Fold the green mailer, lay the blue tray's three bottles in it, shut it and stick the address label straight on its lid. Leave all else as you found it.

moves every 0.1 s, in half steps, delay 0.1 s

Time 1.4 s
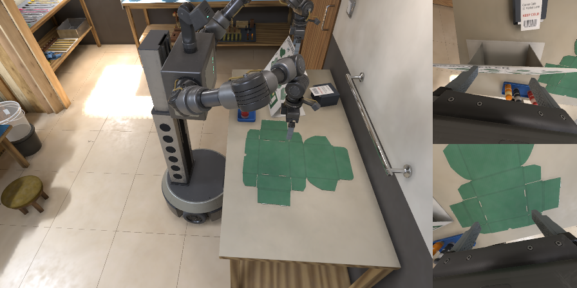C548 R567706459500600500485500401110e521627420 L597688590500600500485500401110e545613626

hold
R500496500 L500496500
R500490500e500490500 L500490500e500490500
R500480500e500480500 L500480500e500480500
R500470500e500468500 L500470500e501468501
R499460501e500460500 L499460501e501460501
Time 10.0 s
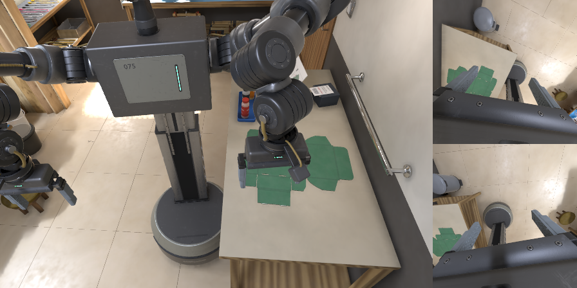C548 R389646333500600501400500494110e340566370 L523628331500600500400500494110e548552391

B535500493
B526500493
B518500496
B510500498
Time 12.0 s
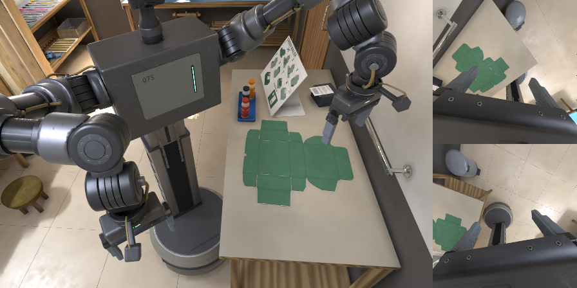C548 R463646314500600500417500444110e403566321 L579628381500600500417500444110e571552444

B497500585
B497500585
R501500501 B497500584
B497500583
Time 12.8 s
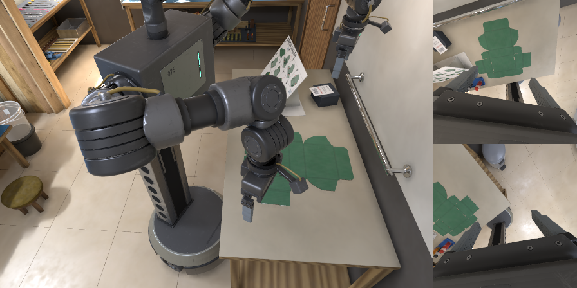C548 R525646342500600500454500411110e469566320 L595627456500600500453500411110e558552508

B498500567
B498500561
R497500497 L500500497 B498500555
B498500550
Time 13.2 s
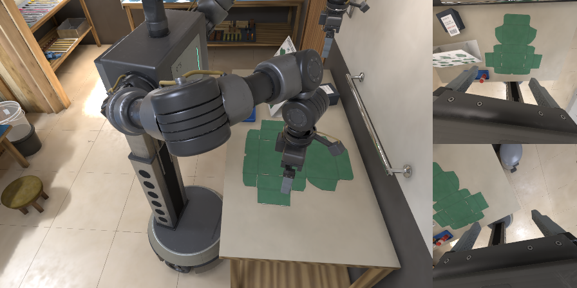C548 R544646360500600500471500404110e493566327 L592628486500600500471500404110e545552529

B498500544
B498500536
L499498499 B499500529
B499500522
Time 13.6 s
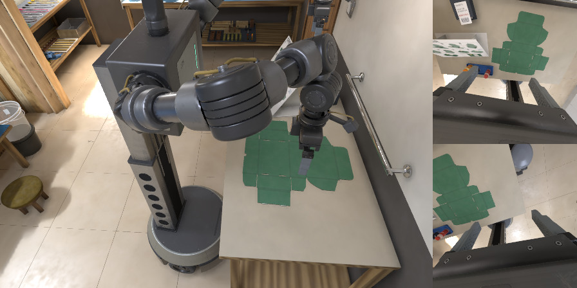C548 R553645373500600500482500402110e506566334 L586627503500600500482500402110e536552540

R499500496 L500500494 B500500514
L500500494 B500500506
hold
hold
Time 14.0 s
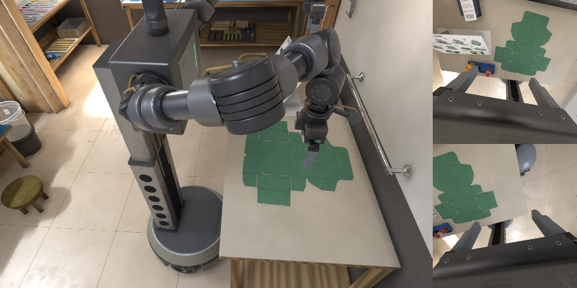C548 R555645375500600500485500401110e509566336 L585627506500600500485500401110e533552543

hold
hold
hold
R500500500
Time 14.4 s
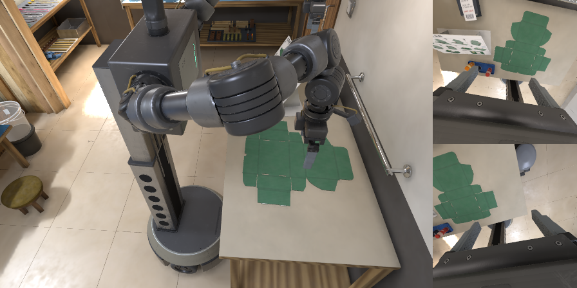C548 R555645375500600500485500401110e509566336 L585627506500600500485500401110e534552542

hold
hold
L497550497497500500464
R500508506500500500464 L496602493
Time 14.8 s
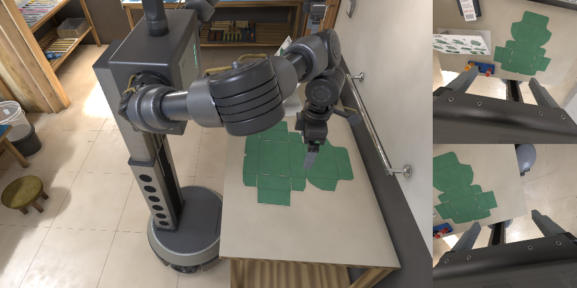C548 R555645375500600500485500401110e509566336 L585630506500600500485500401110e534553544

R509546530501500499500e521510516 L496636493496500501500
R521592557503500500500e543532528 L497636491494500500500e547584532
R525620570506500500500e564562533 L497636491493500501500e546592531
R524624571e569584531 L497634491e546604528
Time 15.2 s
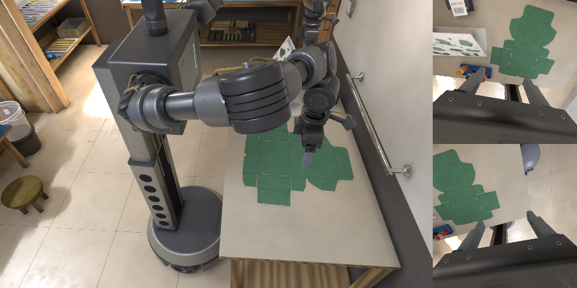C548 R558660384500600502485502401076e516572340 L584657504499600497485497401074e544570550

R524624571506500497500e567590535 L496634490494500500500
R523624570506500497500e561588544 L492632489494500500500
R521622571506500497500e554588548 L493630490494498500500e531604512
R521622571506500497500e550588552 L493630490494498500500
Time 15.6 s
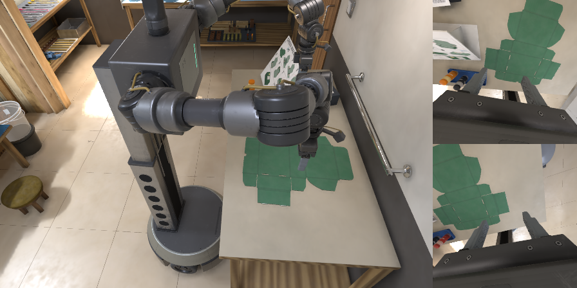C548 R562684398500600505485505401074e529590349 L583683502499600493485493401074e551589553

R522622573506500497500 L496632493
R524622571506498497500 L496632493494500500500
R524624571507498499500 L495632491
R524622568e523624558 L496630490494500500500e513590482
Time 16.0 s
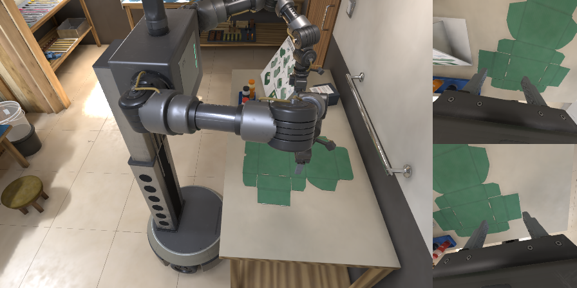C548 R567709412501600509486509401074e537609361 L582710500498600490486490402074e555609552

R526622561504500499500e513622560 L500626489e508582473
R526620550504500499500e506608561 L509618492e503590475
R530614532503500497500e499596557 L516610493499500499500e498592472
R531612515e490596554 L523604495
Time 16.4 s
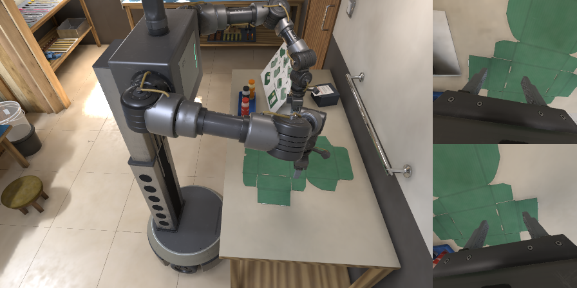C548 R572732422501599512486512402074e539631373 L584734499498599489486488402074e556627546

R534606504 L528598495
R531598495 L528590495
R523562495 L518558496
R510526496
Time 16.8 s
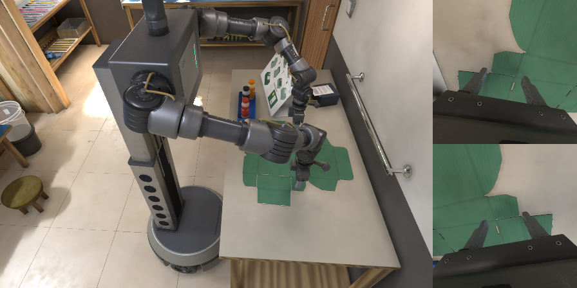C548 R577751422501599512486512402074e536646384 L589751498498599488486488402074e556640537

L501500501
hold
hold
hold
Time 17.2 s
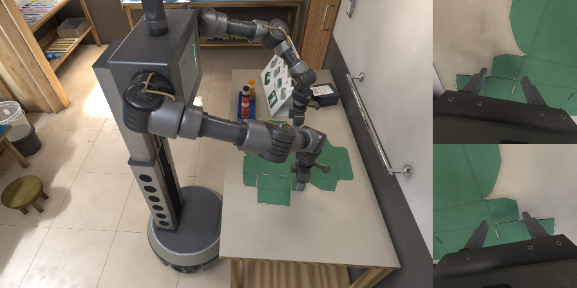C548 R578751422502599512486512402074e536646384 L589751498499599488485488402074e556640537

R501518499 L501518499
R500536500 L500536500
R497540500 L499538499
R500528500 L500528500
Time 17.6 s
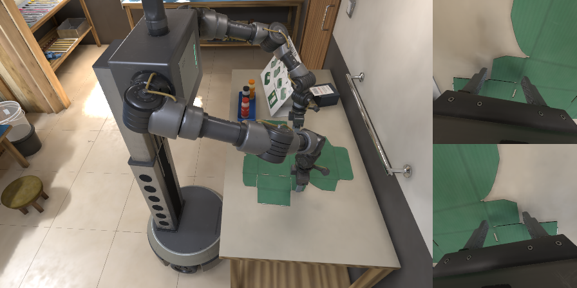C548 R578756422501599512486512402074e535649386 L589756498498599488486488402074e555643536

R500518500 L500520500
R500516500 L497518500
hold
L499510499499500501500
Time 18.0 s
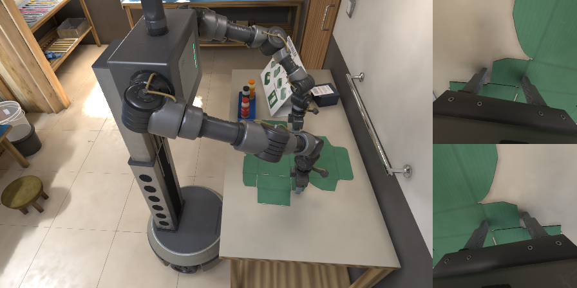C548 R578758422502599511486512402074e533652390 L589758498499599489485489402074e554647533

hold
hold
R503508511499500501500 L499508487500500500500
R507508521496500501500 L499506476503500500500
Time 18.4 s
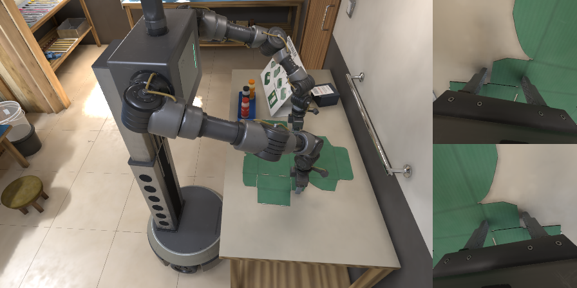C548 R578758422501600510486510402074e533653392 L589759498499600490485490402075e555647532

R505506523 L499504476503500500500
R504502516 L499504482
R500502503 L500502486
R499500496 L496500479
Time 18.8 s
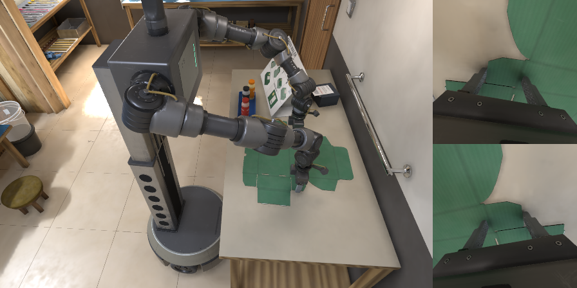C548 R578759424501600507485507401075e533653396 L589759495499600493486493401076e555647529

R496502484 L494500467
R492502472 L490500457
R488502462 L487500446e502500476
R485502456 L486500439e504500469
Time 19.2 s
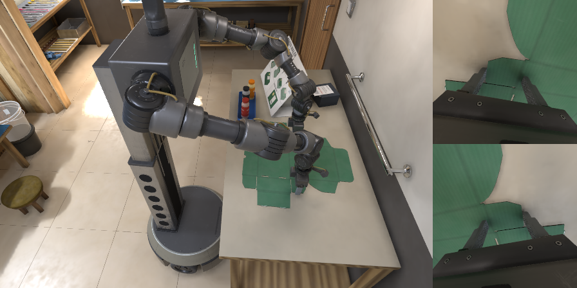C548 R577759419501600508486508401075e534652388 L588759491499600493486493401076e555647526

R484502452503502500500 L484500435
R484502452 L483500436
R484502452 L483500436
R485502453 L484500437496502501500
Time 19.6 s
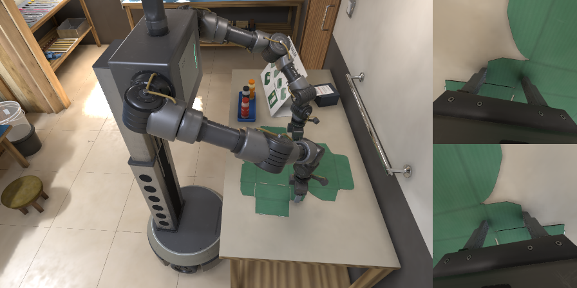C548 R574759409501600508485508401075e533651376 L585759481499600493486493401076e556648520

R488502459 L486500442
R491502464 L487500449
R492502474 L490500460
R493500484 L492500469
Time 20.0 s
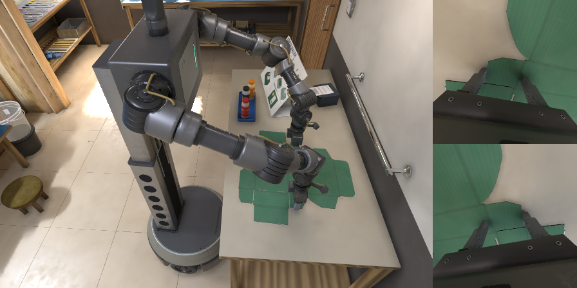C548 R572759401501600508485508402075e532650369 L583759473499600493485493401076e555649514

R496494493 L496492479
R499486499 L497484486
R501472507504500499500 L499472490494500500500
R501466513506500500500 L497466489493500501500e508472520
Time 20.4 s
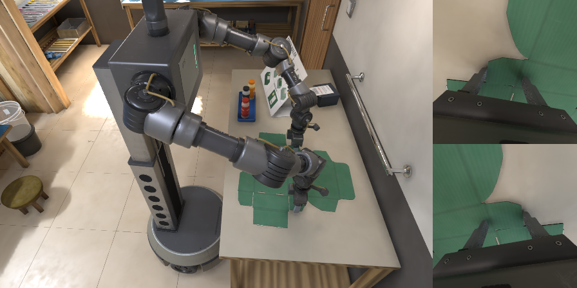C548 R572756400501600508485508402075e532649365 L583756471499600493485492401075e556647515

R502460517510500499500 L496462484490500501500e509470521
R504460521511500497500 L496460482489500503500
R504462524514500497500 L496462476486500503500
R504464527517500498500 L495464472483502502500
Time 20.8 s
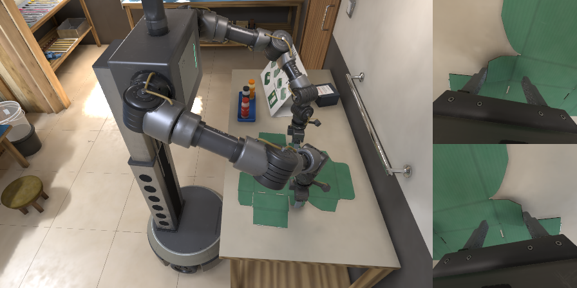C548 R572749402502599514484514402075e532644361 L582749468498599487485487402075e557642519

R505466531517498498500 L495466469482502504500
R506472533517498498500 L494470467482500504500
R505484526513500499500 L496482476
L497496486493500501500
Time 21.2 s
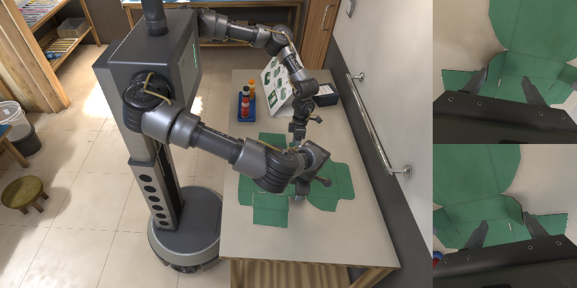C548 R573743407503597522485522404075e532642357 L581743464497597478485477404075e558640523

R501502507
L499504496
hold
hold
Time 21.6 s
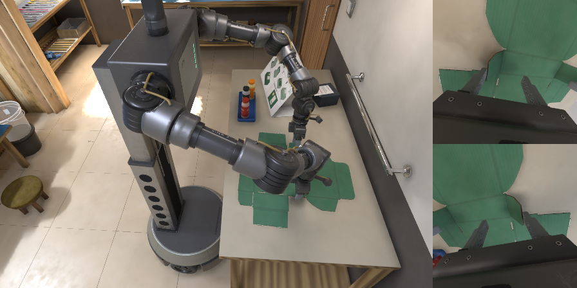C548 R573743407503597523485523404075e531642357 L581743464497597477485477404075e558640523

hold
R498498480514500497500 L502496520486500503500
R494496456527500496500 L506496544474500505500
R490520438534500495500 L510520562466500505500
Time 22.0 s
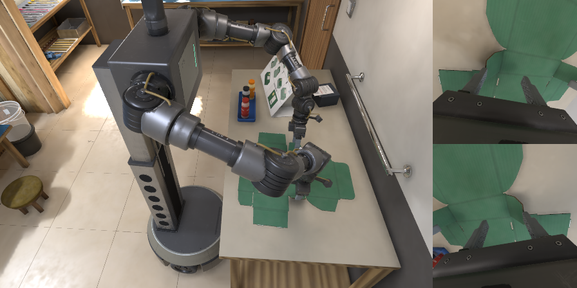C548 R572743403504595530485530406074e528643350 L582743467495595470486470406074e557641531

R490546446536500494500e449542438 L509546553466500505500
R494556473528500495500 L502556528472500505500
R501546501520500495500 L501546499480500502500
R504526521511500497500 L498526480489500500500
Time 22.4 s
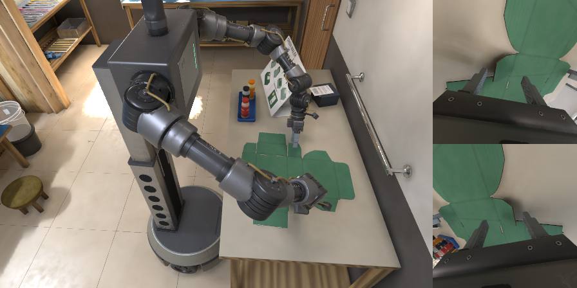C548 R571751397507587548487548414074e521651343 L583751474492587452487452414074e552650540

R504506527504500499471 L496506473496500498471e502504484
R505476528 L494476470
R505460531 L492460469
R506460541497500500500 L494460459503500500500
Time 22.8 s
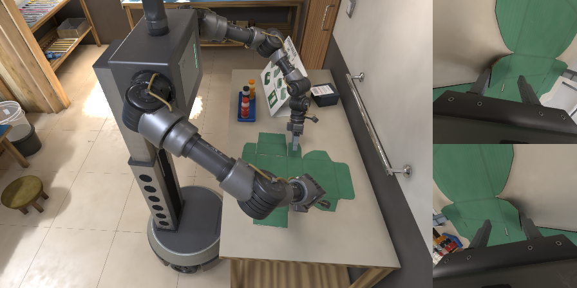C548 R572750402508587550487550414054e522652345 L582750469493587451487450414051e552650538

R507474554496500501500 L491474447504500502500
R511486561493500501500 L491486439506500500500
R510498560491500503500 L491498439510500499500
R509512558490500501500 L491512442511500497500
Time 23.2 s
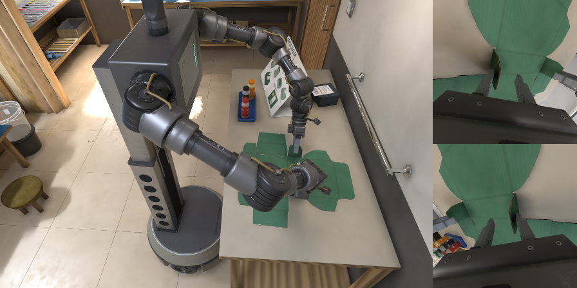C548 R574745413507589546487546412045e526649351 L581745457493589454487454412045e555647530

R507524554489500503500e524510568 L490524446511500497500
R506538547487500501500e522514573 L491538453511500497500
R506542538487500501500 L492542463511500497500
R504530524 L496530479507500499500
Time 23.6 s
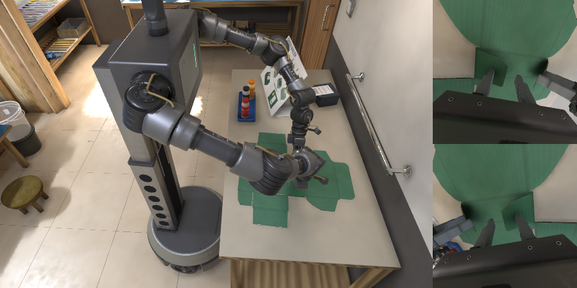C548 R575752423506592538486539409045e530652365 L579752448494592462486461409045e554651516

R500508506 L499510496
R496478476 L504478521e509476524
R493454452 L507454548
R489456428497500500500 L511456572503500500500
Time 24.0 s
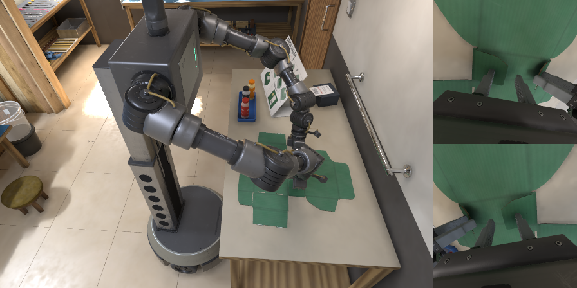C548 R575749420506593537486537408045e530650362 L580749451495593463486463408045e556648519

R478476422491500503510 L504476582507500499510
R443492441487500504500e483478442 L464490573513500499500
R404496472484500504529e480488447 L420496555517500498529
R380500490483500502500e478496451 L389502546517500498500e495492547
